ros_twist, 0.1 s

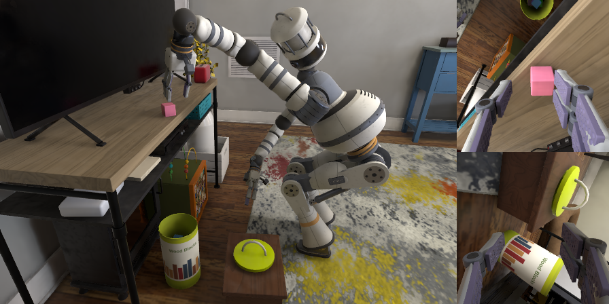R 336 91 242, -10 87 -48, -38 41 83, 70. L 517 393 828, 31 -21 -93, 63 77 4, 52. Camera 40 1196 1046, 31 -85 -43, -94 -34 0

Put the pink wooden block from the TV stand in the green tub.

right_twist: {linear: {x: 0.000, y: 0.000, z: 0.000}, angular: {x: 0.00, y: 0.00, z: 0.00}}
right_gripper: {position: 0.070}
left_twist: {linear: {x: 0.081, y: -0.019, z: -0.028}, angular: {x: -0.02, y: 0.10, z: -0.13}}
left_gripper: {position: 0.052}
